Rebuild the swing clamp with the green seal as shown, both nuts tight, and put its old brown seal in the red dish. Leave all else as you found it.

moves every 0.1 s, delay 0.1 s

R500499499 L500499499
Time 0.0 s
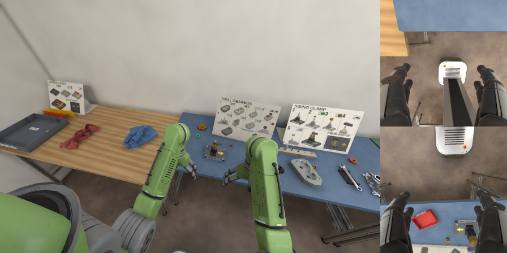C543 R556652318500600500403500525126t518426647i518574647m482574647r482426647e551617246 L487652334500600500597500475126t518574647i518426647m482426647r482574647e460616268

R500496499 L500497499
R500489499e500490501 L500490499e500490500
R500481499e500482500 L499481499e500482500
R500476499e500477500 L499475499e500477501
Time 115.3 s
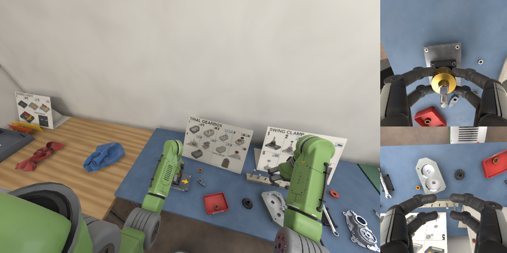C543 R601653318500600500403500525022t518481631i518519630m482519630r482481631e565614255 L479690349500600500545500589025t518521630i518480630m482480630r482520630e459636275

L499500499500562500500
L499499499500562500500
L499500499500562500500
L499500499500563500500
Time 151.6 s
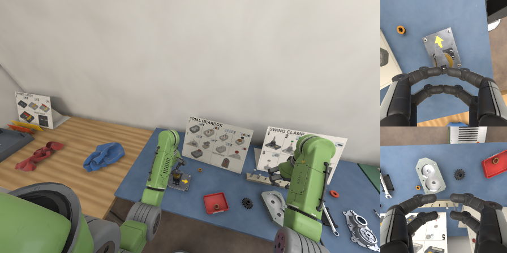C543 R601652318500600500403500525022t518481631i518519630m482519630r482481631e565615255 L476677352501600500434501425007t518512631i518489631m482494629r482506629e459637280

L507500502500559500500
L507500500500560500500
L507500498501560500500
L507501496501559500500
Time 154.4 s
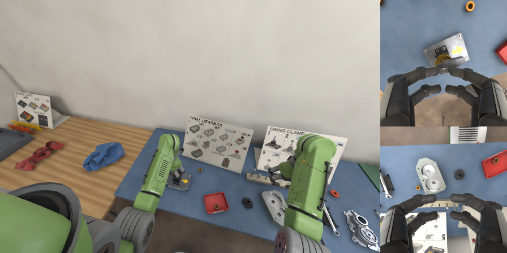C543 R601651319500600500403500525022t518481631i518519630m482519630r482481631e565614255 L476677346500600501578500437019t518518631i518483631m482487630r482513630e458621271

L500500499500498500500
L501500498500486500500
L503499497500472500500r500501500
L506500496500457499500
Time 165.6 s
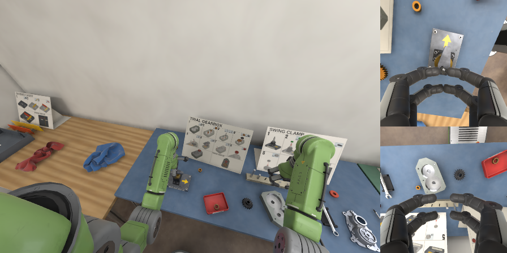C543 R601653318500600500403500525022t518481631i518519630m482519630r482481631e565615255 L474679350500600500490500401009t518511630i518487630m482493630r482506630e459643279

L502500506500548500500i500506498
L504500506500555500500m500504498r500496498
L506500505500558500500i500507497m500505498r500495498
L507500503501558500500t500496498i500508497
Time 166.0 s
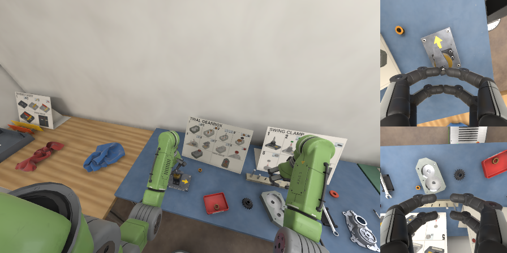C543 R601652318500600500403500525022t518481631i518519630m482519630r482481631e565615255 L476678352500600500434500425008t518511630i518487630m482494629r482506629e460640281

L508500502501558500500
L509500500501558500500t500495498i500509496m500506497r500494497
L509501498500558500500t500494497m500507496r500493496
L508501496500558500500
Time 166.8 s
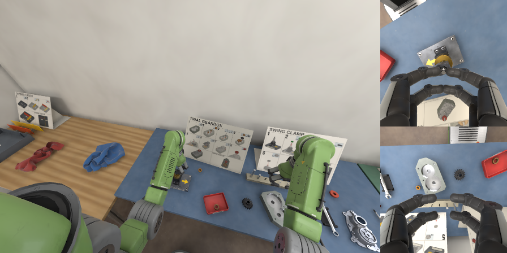C543 R601653318500600500403500525022t518481631i518519630m482519630r482481631e565615255 L482678352500600500431500572008t518511630i518488630m482494629r482506630e461635280

L502501489500558500500
L500501489500558500500
L498501489500558500500
L496501489500557500500
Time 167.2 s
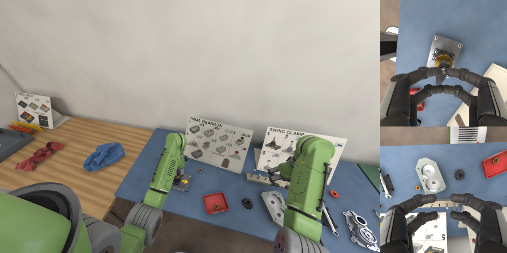C543 R601653318500600500403500525022t518481631i518519630m482519630r482481631e565615255 L483678349500600500507500600008t518511630i518488630m482494629r482506630e461632277

L495501490500558500500
L493501491500558500500
L492501493500558500500
L491501494500557500500
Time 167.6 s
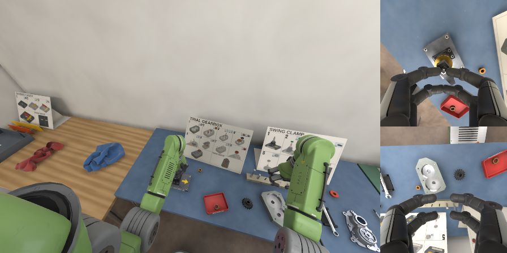C543 R601653318500600500403500525022t518481631i518519630m482519630r482481631e565615255 L482678346500600501578499563008t518511631i518488630m482494629r482506630e460630273

L490501496500557500500
L490501498499557501500
L490501500500558501500
L491501501500550500500t500497499i500505498m500504498r500496498
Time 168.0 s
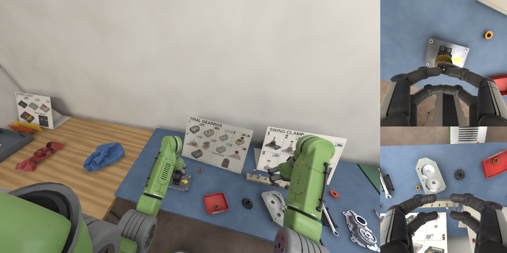C543 R601653319500600500403500525022t518481631i518519630m482519630r482481631e565615255 L478678345500600501599500486008t518511630i518488631m482494629r482506630e458626271

L494501501500535500500t500501500i500501500m500501500r500499500
L496501500499519500500i500499500m500499500r500501500
Lt500502500i500498500m500498500r500502500
Lt500503500i500497500m500498499r500502499e499488499
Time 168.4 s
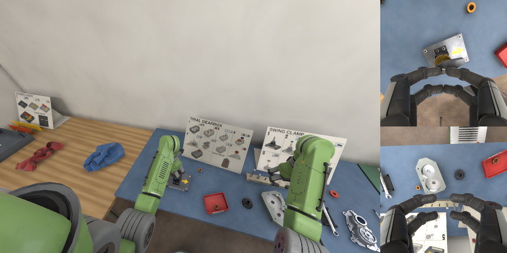C543 R601653319500600500403500525022t518481631i518519630m482519630r482481631e565615255 L476679346501600500578500438009t518512630i518487630m482493630r482507630e458624271

Re500501501 Lt500504500i500497500m500497499r500503499e500489499
Lt500507500i500494500m500491500r500509500
Lt500504500i500496500m500491501r500509501
Li500498500r500507501
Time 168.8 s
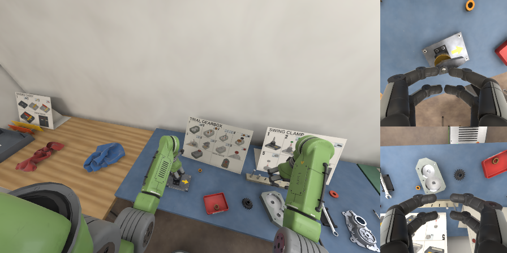C543 R601653318500600500403500525022t518481631i518519630m482519630r482481631e565616255 L476680346500600500578499437017t518517630i518484630m482489629r482511629e458622271

hold
L501499499501492500500i500501500
L502499497501479500500
L505500496500463500500
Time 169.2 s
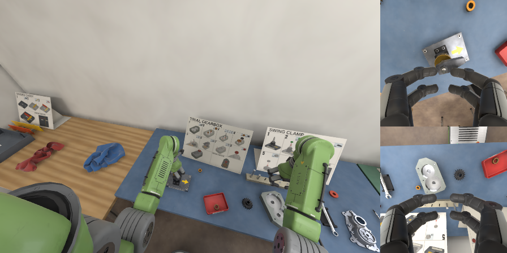C543 R601653318500600500403500525022t518481631i518519630m482519630r482481631e565616255 L476680346500600500580500440021t518519630i518481631m482483630r482517630e458622270

L507500496500450500500
L509500498500442500500
L508499500500439500500
L508499502500439499500
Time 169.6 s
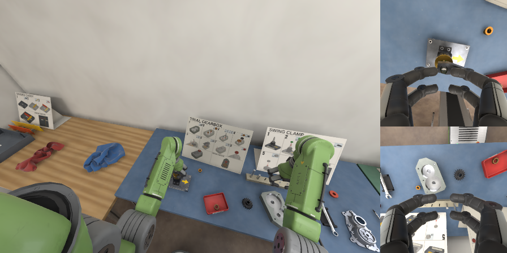C543 R601653319500600500403500525022t518481631i518519630m482519630r482481631e565616255 L479680345500600501600500500021t518519630i518482630m482482630r482517630e458625270

L508499504500439499500
L507500505500439500500
L505500507500439500500
L503499507500439500500
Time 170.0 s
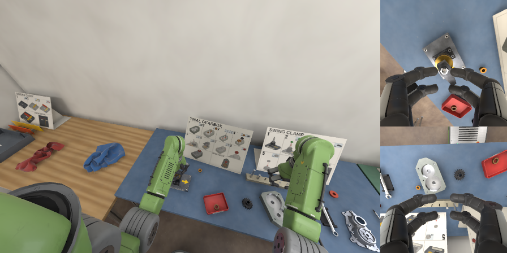C543 R601653319500600500403500525022t518481631i518519630m482519630r482481631e565616255 L482680346500600500564500576021t518519630i518482630m482482630r482517630e460629273

L501499508500439499500
L499499508500440500500
L498500508500439500500
L496499508500439500500
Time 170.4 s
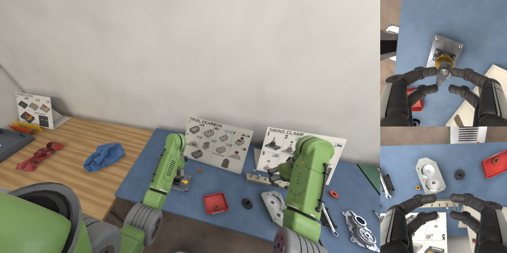C543 R601653318500600500403500525022t518481631i518519630m482519630r482481631e565616255 L483680350500600500484500599021t518519630i518482630m482482630r482517630e461632277

L494499507500439500500
L492499505500439500500
L491500503500439500500
L490500501501440500500
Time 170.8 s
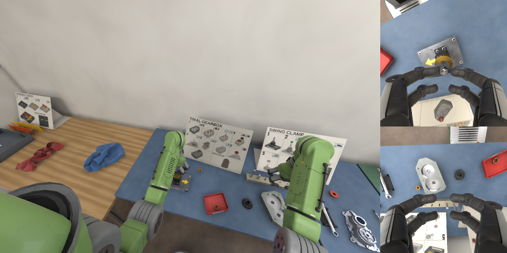C543 R601653318500600500403500525022t518481631i518519630m482519630r482481631e565616255 L481680353500600500414500552021t518519630i518482630m482482630r482517630e461635281

L490499499501440500500
L492499498500448500500t500495500i500505500m500505500r500495500
L495499498500464499500
L497500498500481500500t500495500i500505500
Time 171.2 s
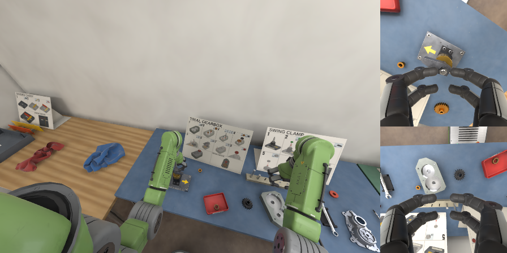C543 R601653318500600500403500525022t518481631i518519630m482519630r482481631e565616255 L478679353500600500404500472019t518517630i518483631m482483630r482517630e460638281

L498500499500492500500t500497500i500505500m500505500r500495500
Lt500497500i500501500m500505500r500495500
Lt501500500i500499500r500495500
Lt500502500m500505500r500495500
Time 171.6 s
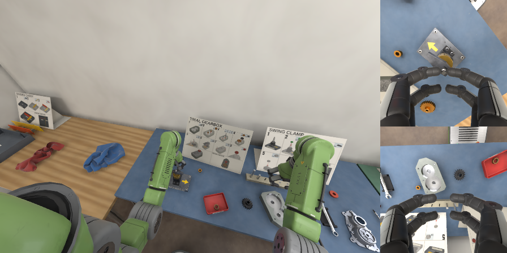C543 R601653318500600500403500525022t518481631i518519630m482519630r482481631e565616255 L477680353500600500410500456009t518512631i518487631m482490630r482510630e460639281

Lm500505500r500495500
Lt500499499i500502499m500500499r500499499
L501499500500508500500t500494497i500508496m500505496r500495496
L503499500500522500500t500490495i500515492m500512491r500488491
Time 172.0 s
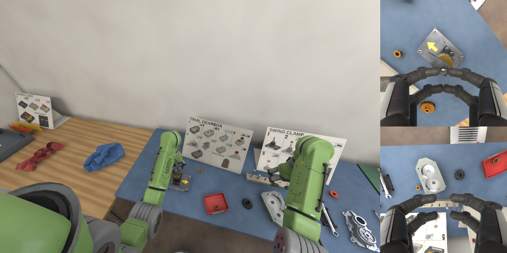C543 R601653318500600500403500525022t518481631i518519630m482519630r482481631e565616255 L477680353500600500410500456012t518514630i518486631m482493631r482507631e460639281

L505499500500537500500t500489494i500517490m500515490r500485490
L507500499500550500500t500490494i500516491r500486491
L508500498500558500500t500489493i500518489m500515490r500485490
L509500496500560500500t500488493m500516490r500484490
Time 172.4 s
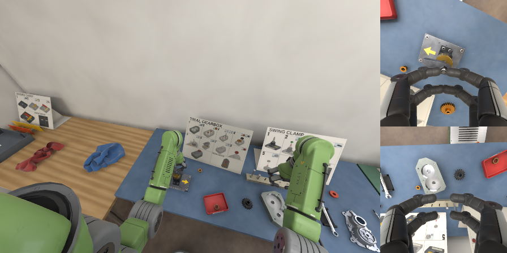C543 R601653318500600500403500525022t518481631i518519630m482519630r482481631e565616255 L479679354500600500400500501008t518511630i518488630m482494629r482506629e461637281

L508500494501560500500i500519488m500517489r500483489
L506500492501560500500
L505500491500561500500t500487492i500520487m500518488r500482488
L503501490500561500500
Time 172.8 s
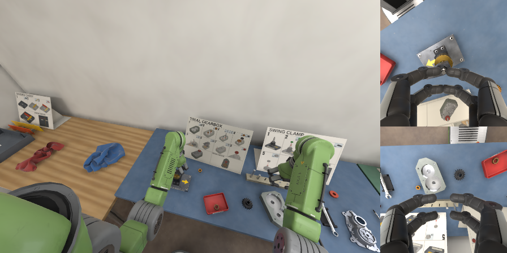C543 R601653318500600500403500525022t518481631i518519630m482519630r482481631e565616255 L482679352500600501435499576008t518511630i518488630m482495629r482505629e461634279

L501501489500561500500
L499501489500560500500
L497501489500560500500
L496501490500560500500
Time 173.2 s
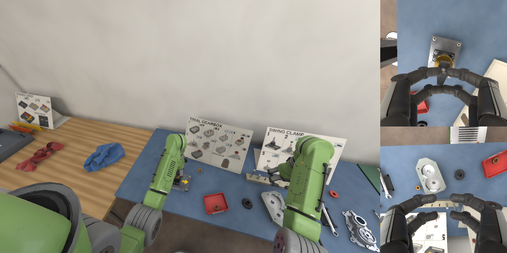C543 R601653318500600500403500525022t518481631i518519630m482519630r482481631e565616255 L483679349500600501516499599008t518511630i518488630m482495629r482505629e461632276

L494501491499560500500
L492501492499560500500
L492501494500552500500
L494501496500536500500
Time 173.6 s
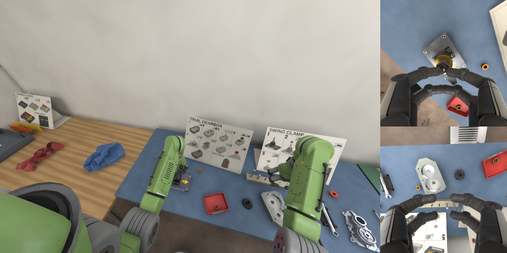C543 R601653318500600500403500525022t518481631i518519630m482519630r482481631e565616255 L482680346500600500585500553008t518511630i518488630m482495629r482505629e460629272

L496501497500519500500
hold
Le500492501
L499501498499500500500
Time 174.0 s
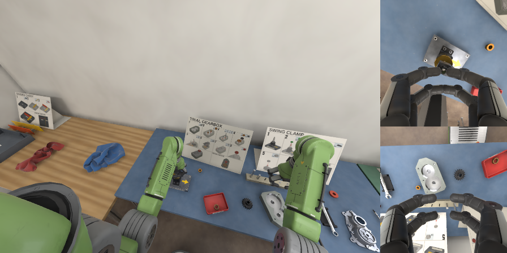C543 R601653318500600500403500525022t518481631i518519630m482519630r482481631e565616255 L480680345500600501598500521008t518511630i518488631m482495629r482505629e459628271

hold
hold
hold
L499499499500500500500
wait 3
L499500499t500492495i500513492m500511493r500489493
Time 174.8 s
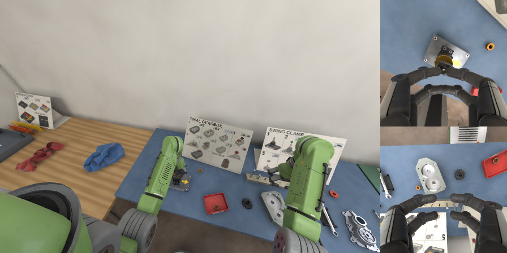C543 R601653318500600500403500525022t518481631i518519630m482519630r482481631e565616255 L480679345500600500598500521008t518511630i518488631m482495629r482505629e459626271

Lt500499499i500503499m500502499r500498499
L499501498t500501500i500499500m500499500r500501500
Lt500502500i500498500m500498500r500502500
Lt500502500i500497500m500498499r500502499
Lt500503500i500497500m500497499r500503499
